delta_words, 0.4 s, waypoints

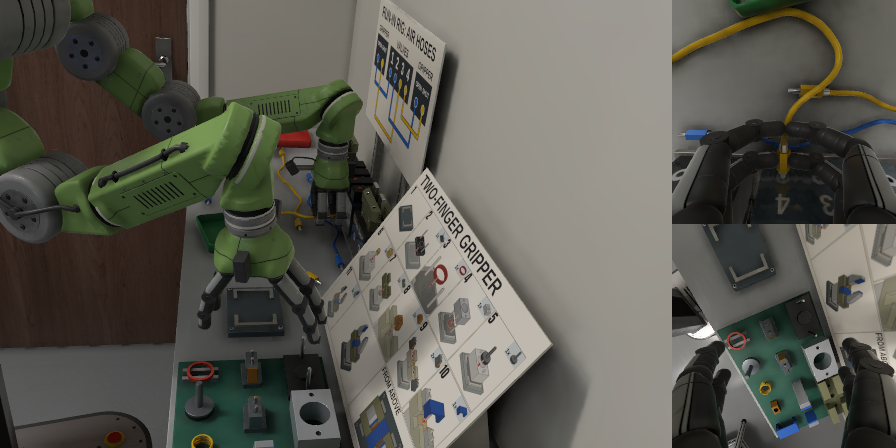R -44 506 635, 12 99 9, 97 -10 -20, 126, tips 18 -74 147, 18 74 147, -18 74 147, -18 -74 147. L 42 611 1099, 1 100 0, -18 0 98, 0, tips 18 8 130, 18 -6 130, -18 -12 129, -18 12 129. Base. Camera 642, 5 49 87, 99 -10 0

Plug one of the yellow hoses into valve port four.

R right 0 L right 6 up 1 away 1 tipaway 0 open 1t500482486i500528476m500527480r500474480 B500500500
